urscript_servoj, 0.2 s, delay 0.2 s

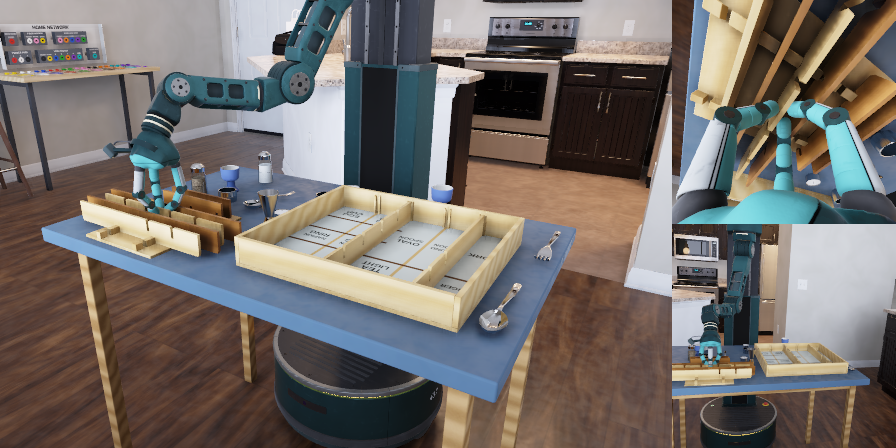R joints 21 21 76 18 -61 151, 541 -146 50, 0 0 -100, -100 -8 0, 12, tips 0 -16 152, 12 7 151, -12 7 151. Torso joints 695. Base. Camera 1150 767 415, -75 -56 -36, -60 80 1
servoj([0.3688, 0.3699, 1.3203, 0.3226, -1.0669, 2.6290])
rq_move(234)
set_thumb([0.000, -0.016, 0.152])
set_index([0.012, 0.007, 0.151])
set_middle([-0.012, 0.007, 0.151])
set_torso([0.695])
set_base([0.000, 0.000, 0.0000])

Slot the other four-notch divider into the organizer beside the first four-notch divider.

servoj([0.3698, 0.3692, 1.3195, 0.3234, -1.0637, 2.6278])
rq_move(226)
set_thumb([0.000, -0.017, 0.152])
set_index([0.015, 0.008, 0.152])
set_middle([-0.015, 0.009, 0.152])
